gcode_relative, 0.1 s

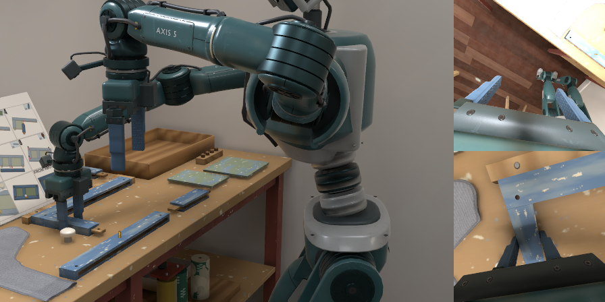R 565 -24 15, 0 0 -100, -33 -94 0, 42. L 310 379 303, 0 0 -100, 0 -100 0, 110. Base. Camera 32 1378 583, 12 -96 -26, -99 -12 1

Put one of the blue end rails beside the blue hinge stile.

T1 G91 G1 X0.0 Y0.0 Z0.0 A0.0 B0.0 C0.0 S52.2
